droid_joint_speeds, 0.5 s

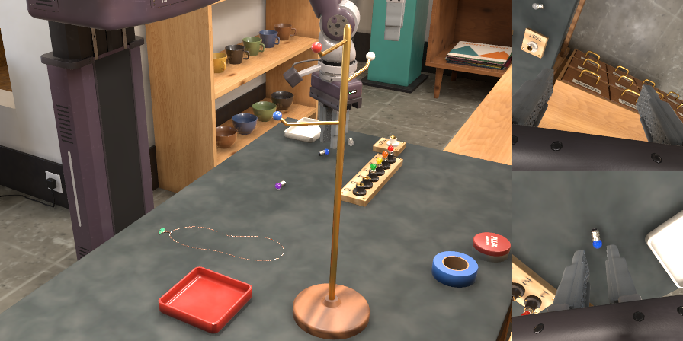R joints -18 60 20 72 -1 28 -43, 497 -50 31, -1 -1 -100, -88 48 0, 22. L joints -5 36 22 75 1 46 20, 528 150 202, 0 -1 -100, -28 96 -1, 94. Torso joints 783. Camera 945 -1073 526, -46 76 -45, 86 51 -1

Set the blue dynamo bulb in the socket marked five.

[0.00, -0.05, 0.01, 0.04, 0.00, -0.01, -0.02, 0.81, 0.00, -0.04, -0.01, 0.00, 0.00, 0.05, 0.00, 0.00, -0.022]
